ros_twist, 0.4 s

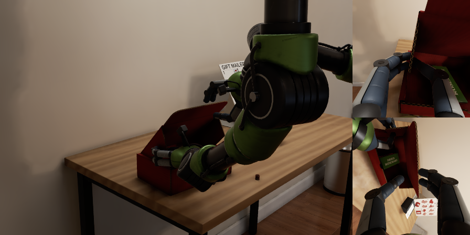R 410 -2 243, 84 2 -55, 55 0 84, 30, tips 0 -24 146, 12 23 147, -12 23 147. L 509 107 108, 98 3 -17, 4 -100 3, 0, tips 0 6 143, 12 -7 145, -12 -10 144. Base. Camera -312 742 501, 74 -62 -27, -64 -77 1

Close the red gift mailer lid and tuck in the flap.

right_twist: {linear: {x: 0.049, y: 0.019, z: -0.019}, angular: {x: 0.00, y: 0.00, z: 0.00}}
right_gripper: {position: 0.030}
right_thumb: {thumb_x: 0.000, thumb_y: 0.000, thumb_z: 0.000}
right_index: {index_x: 0.000, index_y: 0.000, index_z: 0.000}
right_middle: {middle_x: 0.000, middle_y: 0.000, middle_z: 0.000}
left_twist: {linear: {x: 0.000, y: 0.001, z: 0.000}, angular: {x: 0.00, y: 0.00, z: 0.00}}
left_gripper: {position: 0.000}
left_thumb: {thumb_x: 0.000, thumb_y: 0.000, thumb_z: 0.000}
left_index: {index_x: 0.000, index_y: 0.000, index_z: 0.000}
left_middle: {middle_x: 0.000, middle_y: 0.000, middle_z: 0.000}
cmd_vel: {linear: {x: 0.000, y: 0.000}, angular: {z: 0.000}}
